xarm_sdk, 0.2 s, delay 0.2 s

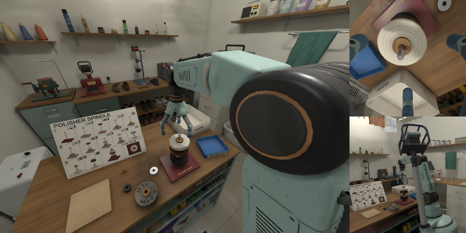R 418 -71 266, -2 0 -100, 94 33 -2, 114, tips 0 -66 146, 56 32 147, -56 32 147. Base. Camera 57 163 613, 72 -44 -54, -52 -85 0
arm.set_servo_cartesian([418.0, -71.5, 265.6, -179.0, 0.0, 109.1])
arm.set_gripper_position(683)
arm.move_thumb(0.0, -65.8, 146.5)
arm.move_index(56.2, 32.5, 146.8)
arm.move_middle(-56.0, 32.3, 146.8)
base.move(0.0, 0.0, 0.0)

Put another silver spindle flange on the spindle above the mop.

arm.set_servo_cartesian([436.4, 14.9, 265.0, -179.3, -0.1, 111.7])
arm.set_gripper_position(505)
arm.move_thumb(0.0, -53.4, 146.5)
arm.move_index(40.8, 23.5, 146.7)
arm.move_middle(-40.6, 23.5, 146.6)
base.move(-0.1, 0.0, 0.0)
